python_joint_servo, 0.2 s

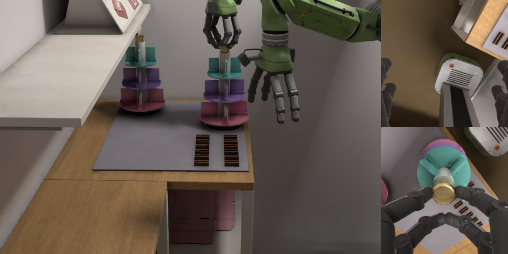R joints -6 -13 79 47 118 150 -10, 503 -150 267, -1 0 -100, -70 72 1, 23, tips 18 -20 146, 18 19 146, -18 6 142, -18 -5 142. L joints 17 -31 82 61 122 145 -147, 431 301 231, 0 0 -100, 30 -95 0, 126, tips 18 74 147, 18 -74 147, -18 -74 147, -18 74 147. Torso joints 844. Base. Camera 694 1625 721, -5 -93 -37, -100 6 -1
right.servo_j([-0.108, -0.227, 1.385, 0.820, 2.063, 2.621, -0.174])
right.gripper.move(0.023)
right.move_thumb(0.018, -0.020, 0.146)
right.move_index(0.018, 0.019, 0.146)
right.move_middle(-0.018, 0.006, 0.142)
right.move_ring(-0.018, -0.005, 0.142)
left.servo_j([0.289, -0.539, 1.422, 1.059, 2.137, 2.529, -2.560])
left.gripper.move(0.126)
left.move_thumb(0.018, 0.074, 0.147)
left.move_index(0.018, -0.074, 0.147)
left.move_middle(-0.018, -0.074, 0.147)
left.move_ring(-0.018, 0.074, 0.147)
torso.move(0.844)
base.move(0.000, 0.000, 0.000)

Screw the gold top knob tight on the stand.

right.servo_j([-0.086, -0.205, 1.366, 0.823, 2.055, 2.634, 0.310])
right.gripper.move(0.007)
right.move_thumb(0.018, 0.001, 0.138)
right.move_index(0.018, -0.010, 0.133)
right.move_middle(-0.018, -0.008, 0.135)
right.move_ring(-0.018, 0.008, 0.135)
left.servo_j([0.289, -0.541, 1.431, 1.055, 2.132, 2.536, -2.565])
torso.move(0.842)
